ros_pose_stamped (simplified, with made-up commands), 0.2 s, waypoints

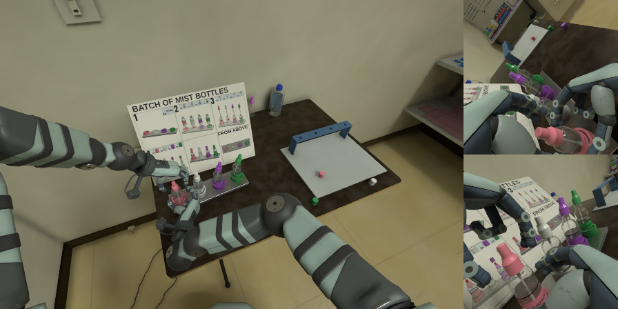R 488 176 59, 73 64 -24, 66 -75 0, 57, tips 12 4 104, 20 73 105, 6 74 105, -8 34 55. L 495 183 111, 1 1 -100, -44 90 0, 52, tips 12 -7 104, 20 -72 106, 5 -72 105, -8 -34 55. Base. Head 0 48. Camera 134 3 661, 67 0 -75, 0 -100 0
right_pose: {position: {x: 0.4877, y: 0.1760, z: 0.0588}, orientation: {x: -0.738, y: -0.277, z: -0.576, w: 0.215}}
right_gripper: {position: 0.0566}
right_thumb: {thumb_x: 0.0123, thumb_y: 0.0045, thumb_z: 0.1043}
right_index: {index_x: 0.0198, index_y: 0.0735, index_z: 0.1052}
right_middle: {middle_x: 0.0057, middle_y: 0.0739, middle_z: 0.1053}
right_ring: {ring_x: -0.0082, ring_y: 0.0341, ring_z: 0.0552}
left_pose: {position: {x: 0.4949, y: 0.1832, z: 0.1106}, orientation: {x: -0.224, y: 0.974, z: 0.003, w: 0.006}}
left_gripper: {position: 0.0525}
left_thumb: {thumb_x: 0.0123, thumb_y: -0.0066, thumb_z: 0.1043}
left_index: {index_x: 0.0200, index_y: -0.0716, index_z: 0.1055}
left_middle: {middle_x: 0.0049, middle_y: -0.0716, middle_z: 0.1050}
left_ring: {ring_x: -0.0081, ring_y: -0.0338, ring_z: 0.0551}
base: {forward: 0.0000, left: 0.0000, turn_left: 0.000}
head: {pan: 0.000, tilt: 0.838}

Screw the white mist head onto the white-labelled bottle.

right_pose: {position: {x: 0.4667, y: 0.1388, z: 0.0692}, orientation: {x: -0.736, y: -0.284, z: -0.573, w: 0.220}}
right_gripper: {position: 0.0569}
right_thumb: {thumb_x: 0.0122, thumb_y: 0.0046, thumb_z: 0.1043}
right_index: {index_x: 0.0199, index_y: 0.0738, index_z: 0.1056}
right_middle: {middle_x: 0.0056, middle_y: 0.0743, middle_z: 0.1053}
right_ring: {ring_x: -0.0082, ring_y: 0.0341, ring_z: 0.0553}
left_pose: {position: {x: 0.4969, y: 0.1773, z: 0.1407}, orientation: {x: -0.335, y: 0.942, z: 0.003, w: 0.006}}
left_gripper: {position: 0.0520}
left_thumb: {thumb_x: 0.0124, thumb_y: -0.0063, thumb_z: 0.1042}
left_index: {index_x: 0.0200, index_y: -0.0711, index_z: 0.1054}
left_middle: {middle_x: 0.0049, middle_y: -0.0717, middle_z: 0.1049}
left_ring: {ring_x: -0.0081, ring_y: -0.0338, ring_z: 0.0553}
base: {forward: 0.0000, left: 0.0001, turn_left: 0.000}
